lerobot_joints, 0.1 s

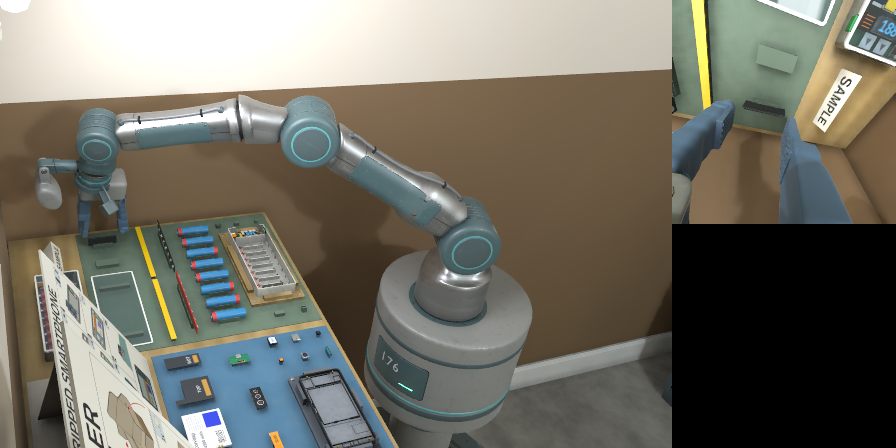R joints 38 52 49 -13 69 78, 599 -518 49, 0 -27 -96, 93 -36 10, 59. Torso joints 36. Base. Camera 1198 658 958, -63 -55 -55, -71 69 13
{"j1.pos": 38.4, "j2.pos": 52.5, "j3.pos": 48.9, "j4.pos": -13.3, "j5.pos": 69.0, "j6.pos": 77.6, "grip.pos": 66, "t1.pos": 36.1, "forward.pos": 0.0, "left.pos": 0.0, "turn_left.pos": 0.0}

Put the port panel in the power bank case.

{"j1.pos": 38.4, "j2.pos": 52.7, "j3.pos": 50.4, "j4.pos": -13.5, "j5.pos": 67.1, "j6.pos": 78.0, "grip.pos": 66, "t1.pos": 36.2, "forward.pos": 0.2, "left.pos": 0.0, "turn_left.pos": 0.0}
